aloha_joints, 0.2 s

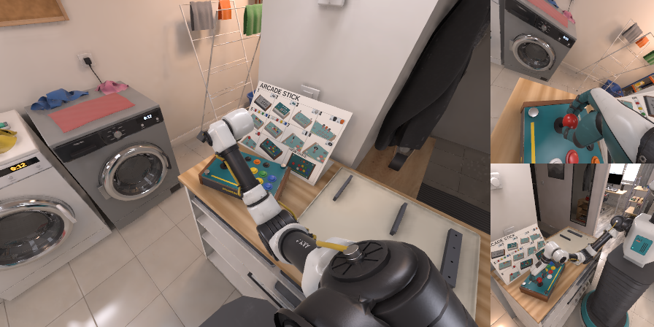R joints 32 17 98 10 -92 12, 563 -345 113, 0 1 -100, 98 -21 0, 26, tips 16 27 124, 23 66 125, 6 69 125, -10 40 60, -21 40 55. Torso joints 364. Base. Head -38 42. Camera 70 -56 611, 57 -45 -69, -61 -79 1
[0.561, 0.297, 1.708, 0.173, -1.608, 0.209, 0.27, 0.016, 0.027, 0.124, 0.023, 0.066, 0.125, 0.006, 0.069, 0.125, -0.010, 0.040, 0.060, -0.021, 0.040, 0.055, 0.364, 0.000, 0.000, 0.000, -0.662, 0.733]

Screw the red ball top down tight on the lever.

[0.615, 0.138, 1.602, -0.261, -1.666, 0.558, 0.11, 0.017, 0.055, 0.113, 0.022, 0.053, 0.121, 0.006, 0.053, 0.119, -0.010, 0.040, 0.058, -0.021, 0.040, 0.053, 0.364, 0.000, 0.000, 0.000, -0.661, 0.733]
